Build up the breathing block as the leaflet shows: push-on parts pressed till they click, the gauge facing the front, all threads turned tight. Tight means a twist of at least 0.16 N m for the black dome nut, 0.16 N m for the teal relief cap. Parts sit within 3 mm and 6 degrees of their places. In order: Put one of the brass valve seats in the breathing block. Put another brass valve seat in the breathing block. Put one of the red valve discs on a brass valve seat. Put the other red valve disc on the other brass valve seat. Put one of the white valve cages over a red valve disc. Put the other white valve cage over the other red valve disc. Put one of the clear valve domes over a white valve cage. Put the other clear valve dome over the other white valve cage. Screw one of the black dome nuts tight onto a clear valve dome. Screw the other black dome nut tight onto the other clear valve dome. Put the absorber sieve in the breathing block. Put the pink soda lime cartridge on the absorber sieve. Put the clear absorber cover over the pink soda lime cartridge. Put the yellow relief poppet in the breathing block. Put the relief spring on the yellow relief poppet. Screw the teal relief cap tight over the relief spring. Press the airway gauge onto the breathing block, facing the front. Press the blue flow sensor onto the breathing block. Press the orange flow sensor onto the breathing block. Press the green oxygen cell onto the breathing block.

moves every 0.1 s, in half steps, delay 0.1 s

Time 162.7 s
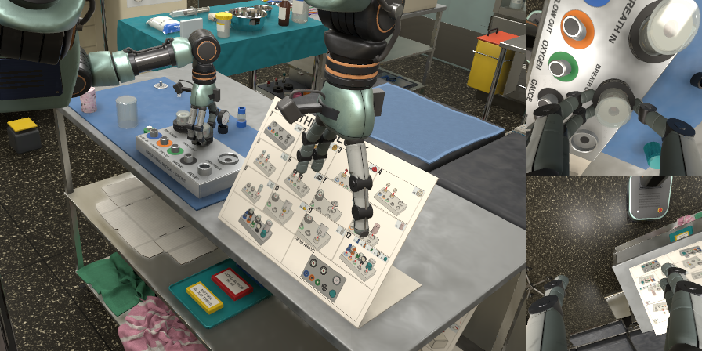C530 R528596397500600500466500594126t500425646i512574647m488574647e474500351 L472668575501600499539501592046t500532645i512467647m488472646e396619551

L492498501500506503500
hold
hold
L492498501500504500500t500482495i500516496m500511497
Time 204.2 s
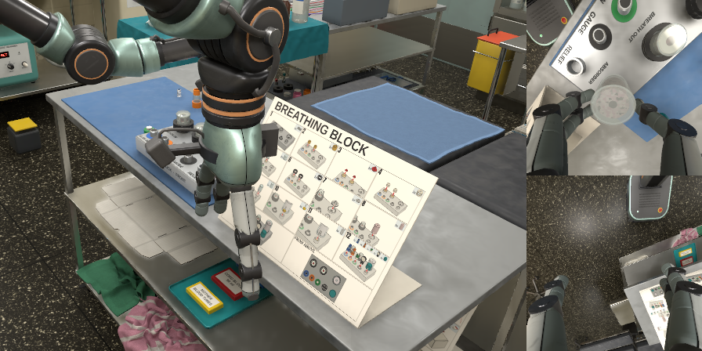C530 R496596369500600500467500594126t500425646i512574647m488574647e442500323 L489655553500600500518500598049t500533645i512466646m488467646e417598519

L496522499
L496530499
L496534502
L497534501
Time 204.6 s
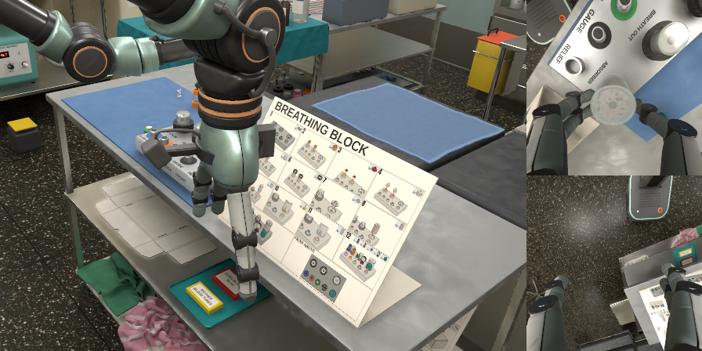C530 R495596368500600500467500594126t500425646i512574647m488574647e443499324 L489656553500600501518499598049t500533644i512466646m488467646e418597520

hold
L496526499
L496516499
L496508499
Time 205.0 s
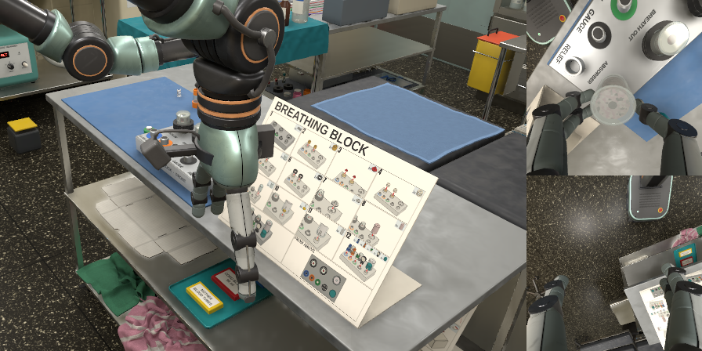C530 R495596369500600500467500594126t500425646i512574647m488574647e443499324 L489655553500600500518500598049t500533644i512466646m488467646e418597520

L496502499500500500500
L496502499
hold
hold
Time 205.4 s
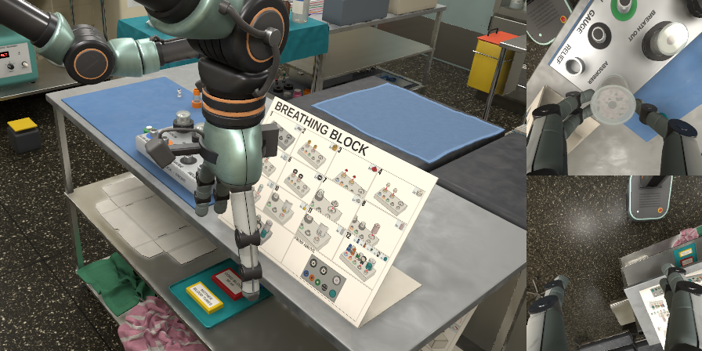C530 R496596369500600500467500594126t500425646i512574647m488574647e442500323 L489655554500600500518500598049t500533644i512466646m488467646e417598519

hold
L497498501
L497496501
L497494501
hold
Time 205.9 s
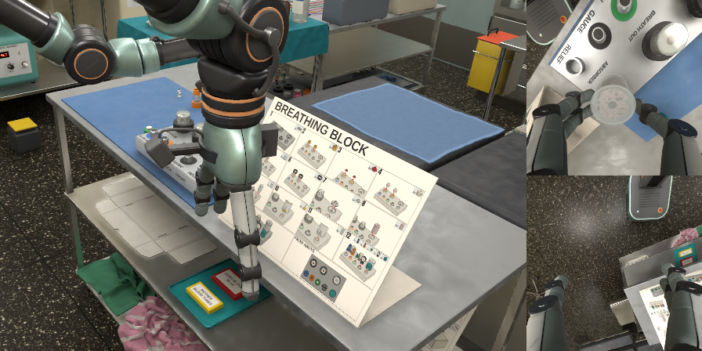C530 R496596369500600500467500594126t500425646i512574647m488574647e442500323 L489655554500600500518500598049t500533644i512466646m488467646e417598519

hold
Lt500472490i500524494m500523494
Lt500490498i500508499m500508499
Lt500501500i500499500m500499500
Lt500502500i500498500m500498500
Lt500503500i500497500m500497500
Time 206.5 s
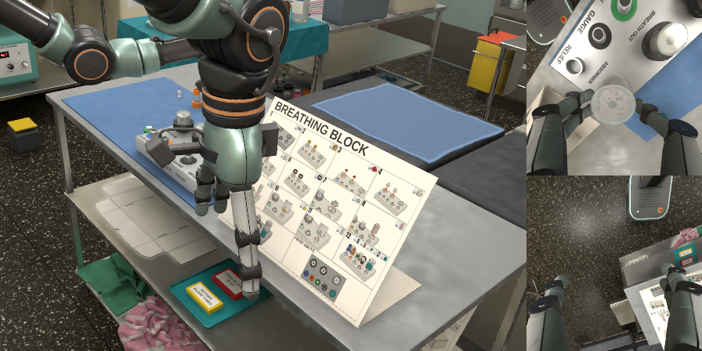C530 R496596369500600500467500594126t500425646i512574647m488574647e442500323 L489655554500600500518500598053t500535645i512464647m488465646e417598519

Lt500503500i500497500m500497500
Lt500506500i500494500m500494500
L497500498t500505501i500496500m500495500
Li500498500m500497500
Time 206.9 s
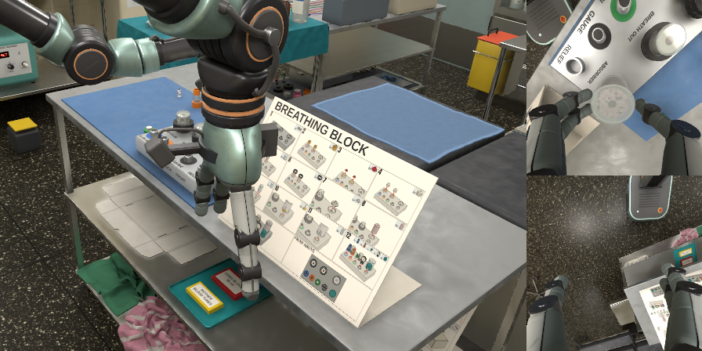C530 R496596369500600500467500594126t500425646i512574647m488574647e442500323 L489655554500600500518500598062t500540645i512460647m488461646e417598519

hold
L497496501
L497482501
L497466501
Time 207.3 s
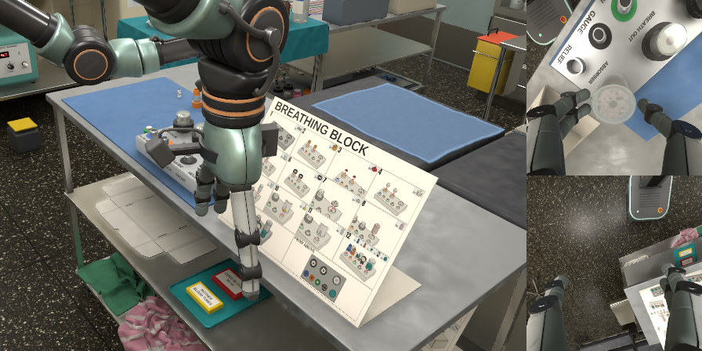C530 R496596369500600500467500594126t500425646i512574647m488574647e442500323 L489654553500600500518500598066t500542646i512459647m488459646e417598519

L497458501
L497462501
L496474499
hold
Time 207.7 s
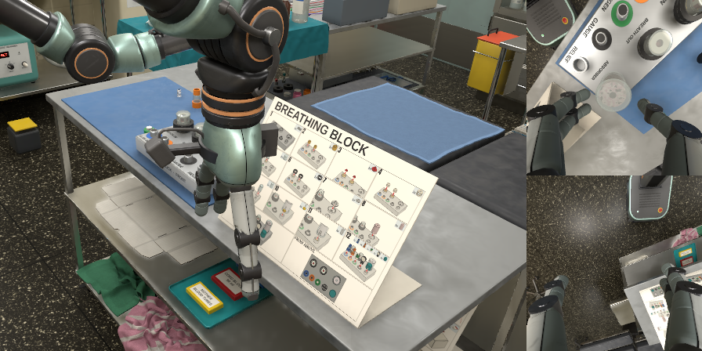C530 R496596369500600500467500594126t500425646i512574647m488574647e442500323 L489646553500600500518500598066t500542646i512459647m488459646e417598520

L497498501
hold
hold
B502505500
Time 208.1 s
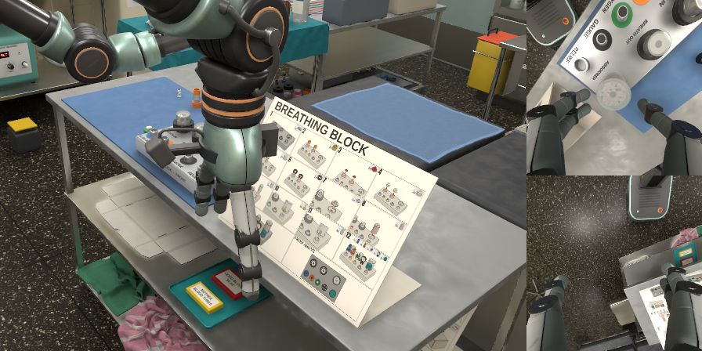C530 R496596369500600500467500594126t500425646i512574647m488574647e442500323 L489646553500600500518500598066t500542646i512459647m488459646e417598520

B505515500
B508527500
B511538500
B513546500
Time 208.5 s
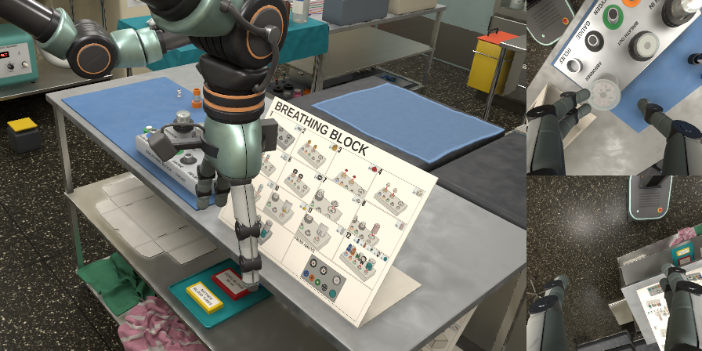C530 R495596378500600500467499594126t500425646i512574647m488574647e442499334 L489646563500600501518499598066t500542646i512459647m488459646e417597530

B516555500
B518560499
B518562499
B519565500
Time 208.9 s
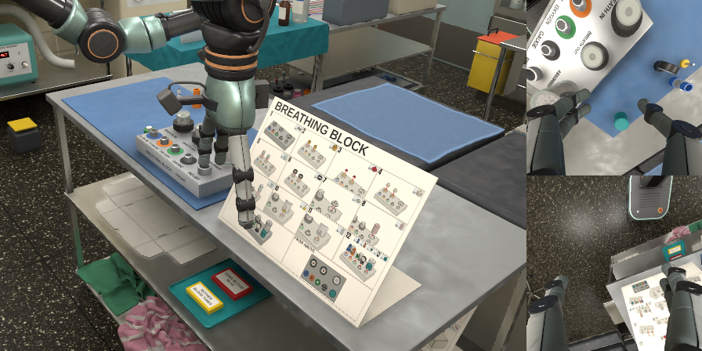C530 R494596405500600500467500594126t500425646i512574647m488574647e440499359 L488647590500600500518500598066t500542646i512459647m488459646e416598556

B519566500
B518562500
B517557500
B515551500
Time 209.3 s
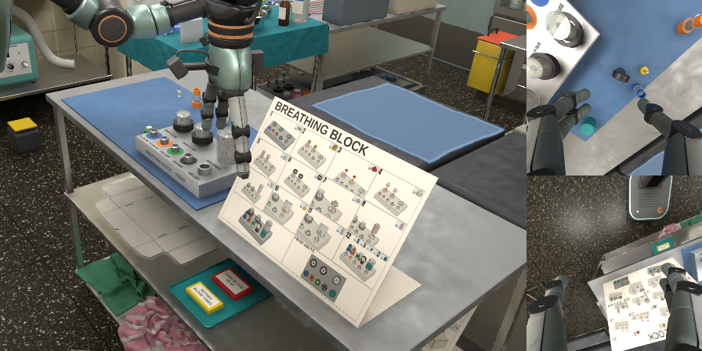C530 R492596434500600500467500594126t500425646i512574647m488574647e439500387 L486647618500600500518500598066t500542646i512459647m488459646e414598584

B513544500
B510535500
B507525500
B504514500
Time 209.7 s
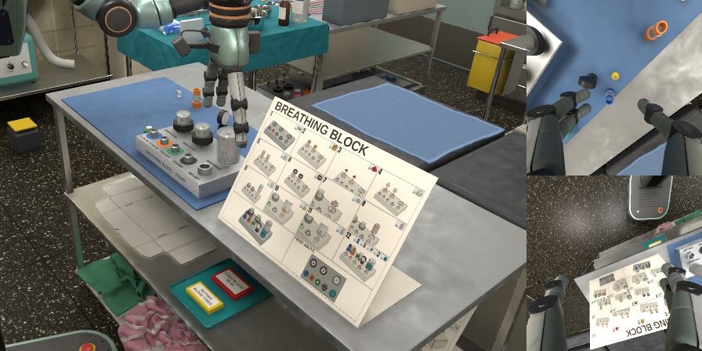C530 R491596450500600500467500594126t500425646i512574647m488574647e438500403 L485647634500600500518500598066t500542646i512459647m488459646e413598600

hold
hold
hold
hold
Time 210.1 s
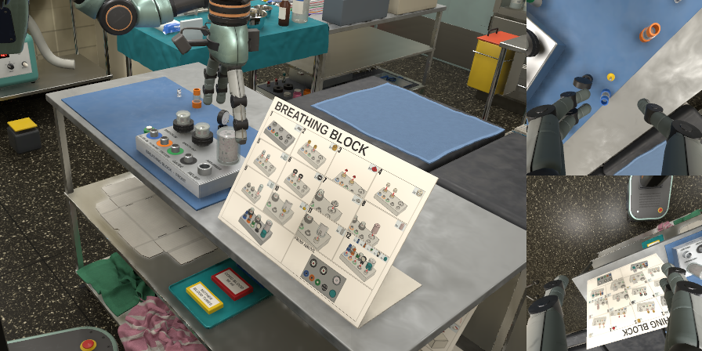C530 R491596450500600500467500594126t500425646i512574647m488574647e438500404 L485646635500600500518500598066t500542646i512459647m488459646e413598601

hold
hold
hold
hold
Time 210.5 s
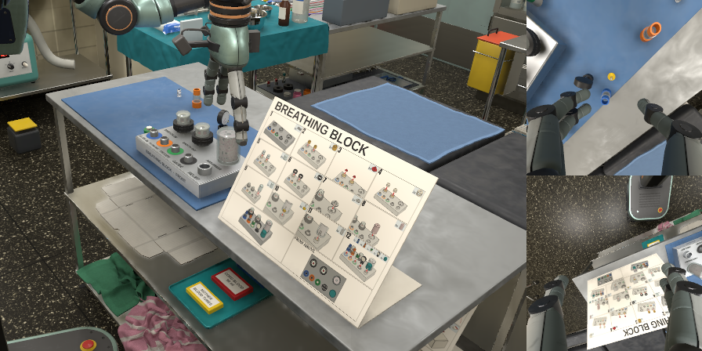C530 R491596451500600500467500594126t500425646i512574647m488574647e438500404 L485647635500600500518500598066t500542646i512459647m488459646e413598601

hold
L491510496500470500500t500497500i500503500m500503500
L485526497500436500500t500488500i500512500m500512500
L486538500500412500500t500488500i500512500
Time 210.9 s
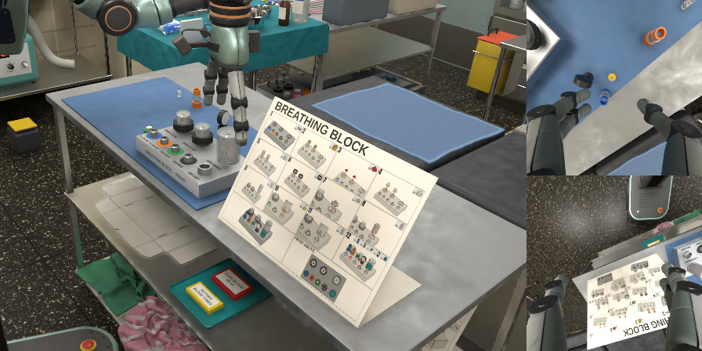C530 R491596450500600500467500594126t500425646i512574647m488574647e438500404 L484649634500600500496500600059t500538646i512462647m488463646e412599601

L490540500500398500500t500488500i500512500m500512500
L493540500500390500500t500488500i500512500m500512500
L494538498501390498500t500495499i500503500m500503500
L496540499501390498500t500482493i500514496m500513496
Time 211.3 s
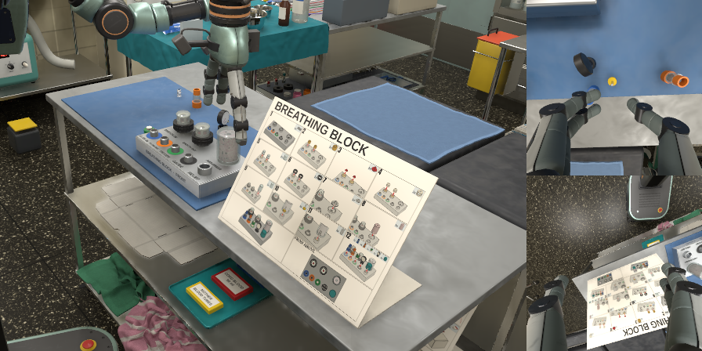C530 R491596451500600500467500594126t500425646i512574647m488574647e438500404 L483658634500600500428499570031t500524646i512476647m488476647e411601600

L496540499498390499500t500496500i500505500m500505500
L497538501498396499500t500486496i500511497m500511497
L497538501501404498500t500505503i500499502m500499502
L496536499501424498500t500493498i500506499m500506499
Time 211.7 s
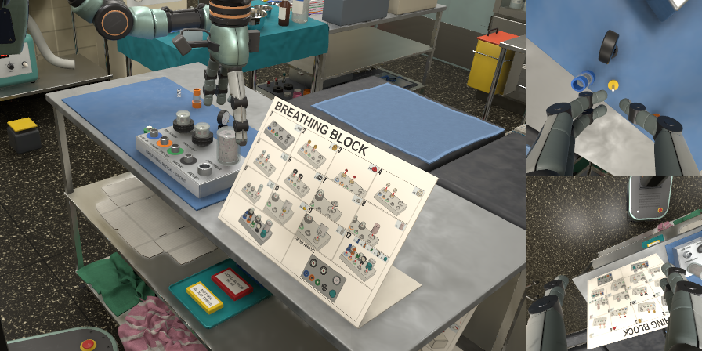C530 R491596450500600500467500594126t500425646i512574647m488574647e438500404 L483667634500600500400500501012t500513643i512484645m488484645e411601600

L496530499500446500500t500507503i500496502m500496502
L497516501500472500500i500497501m500497501
hold
hold
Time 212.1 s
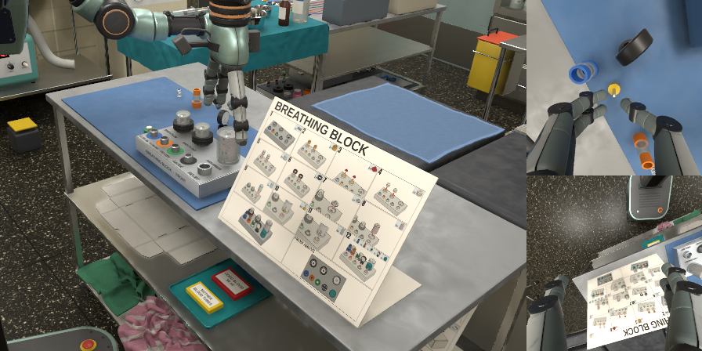C530 R491596450500600500467500594126t500425646i512574647m488574647e438500404 L483671634500600500403500475021t500519645i512481646m488482646e412600600

hold
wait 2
L496498502
hold
hold
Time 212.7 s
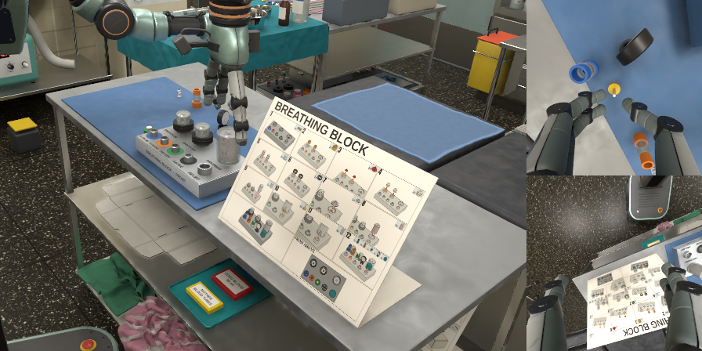C530 R491596450500600500467500594126t500425646i512574647m488574647e438500404 L483671634500600500403500476022t500520646i512481647m488481646e411600600

hold
L497510501t500495500i500505500m500504500
L499522502
L497522501t500495500i500505500m500504500
L497516501t500495500i500505500m500504500
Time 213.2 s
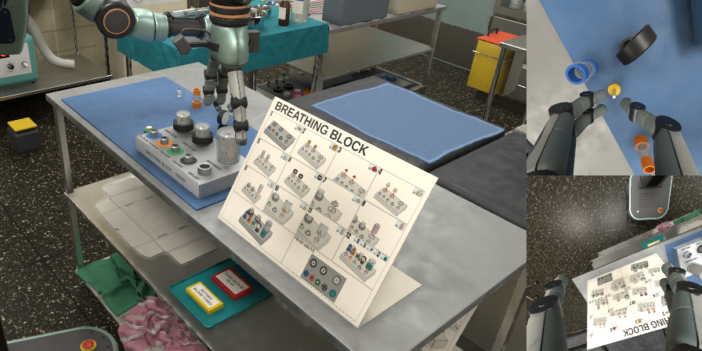C530 R491596450500600500467500594126t500425646i512574647m488574647e438500404 L483674635500600500403500476015t500516646i512485647m488484646e413599600

Lt500495500i500505500m500504500
Lt500495500i500505500m500504500
L496498499t500495500i500505500m500505500
Lt500495500i500505500m500505500
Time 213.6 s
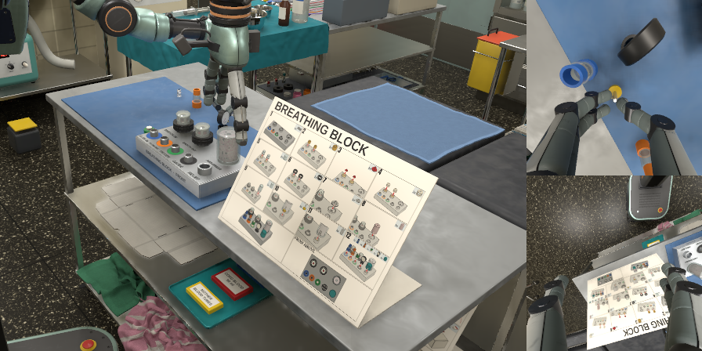C530 R491596450500600500467500594126t500425646i512574647m488574647e438500404 L483676635500600500403500476004t500510646i512490647m488488646e413598600

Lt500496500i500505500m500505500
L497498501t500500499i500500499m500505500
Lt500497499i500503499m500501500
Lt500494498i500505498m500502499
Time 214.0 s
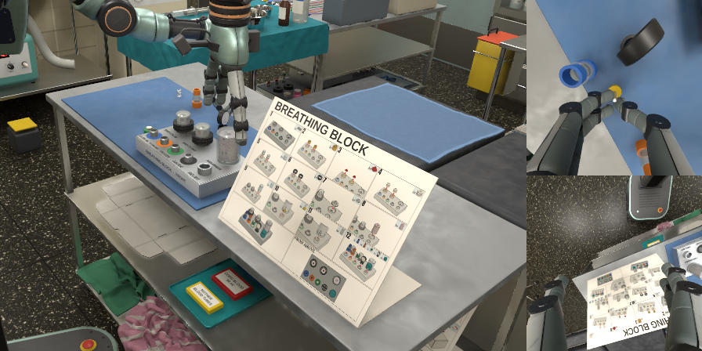C530 R491596450500600500467500594126t500425646i512574647m488574647e438500404 L483676635500600500403500476000t500508646i512491647m488494647e413598600

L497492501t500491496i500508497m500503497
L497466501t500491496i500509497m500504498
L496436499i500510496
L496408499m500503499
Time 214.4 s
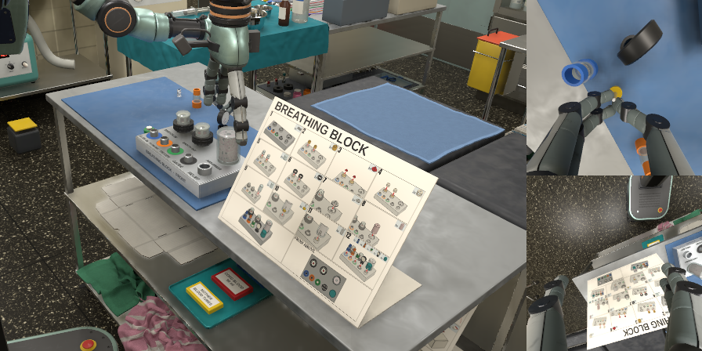C530 R491596450500600500467500594126t500425646i512574647m488574647e438500404 L483674635500600500403500476000t500505645i512492647m488496645e412599600

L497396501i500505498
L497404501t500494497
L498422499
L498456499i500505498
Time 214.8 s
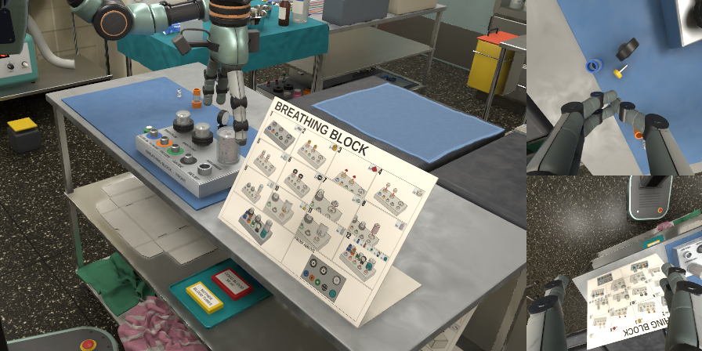C530 R491596450500600500467500594126t500425646i512574647m488574647e438500404 L482652635500600501403501476000t500503644i512496646m488495645e410601601

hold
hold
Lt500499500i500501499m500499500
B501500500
